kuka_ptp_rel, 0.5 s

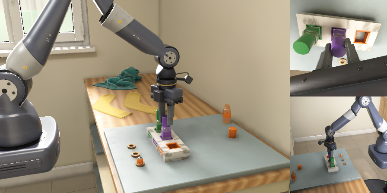R joints 3 43 83 0 53 154, 539 -24 121, 0 0 -100, 40 -92 0, 28. Torso joints 530. Base. Camera 239 -863 497, 25 92 -31, 96 -27 -2

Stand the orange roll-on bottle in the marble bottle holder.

PTP_REL {A1 -0.05, A2 -1.36, A3 -0.47, A4 -0.21, A5 1.96, A6 0.50}
GRIP(47.9)
